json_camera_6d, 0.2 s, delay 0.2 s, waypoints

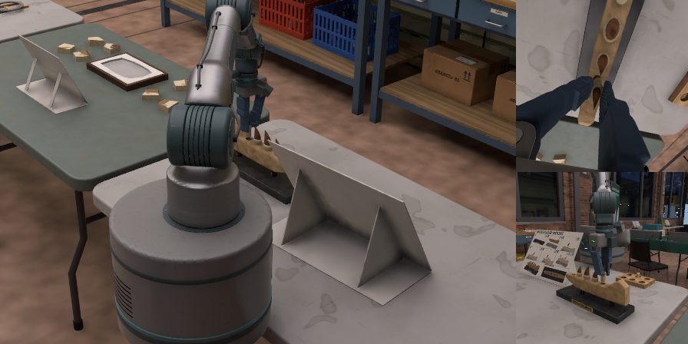R -35 -132 2476, -2 88 47, -76 29 -57, 16. Base. Camera 1229, 0 -87 -49
{"arm": {"position": [-0.035, -0.132, 2.476], "rotation": [0.644, 0.374, -0.668, -0.765, 0.292, -0.574], "gripper": 0.016}, "base": [0.000, 0.000, 0.000]}

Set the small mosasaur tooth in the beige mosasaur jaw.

{"arm": {"position": [-0.033, -0.123, 2.482], "rotation": [0.642, 0.374, -0.669, -0.766, 0.293, -0.572], "gripper": 0.000}, "base": [0.001, 0.000, 0.000]}
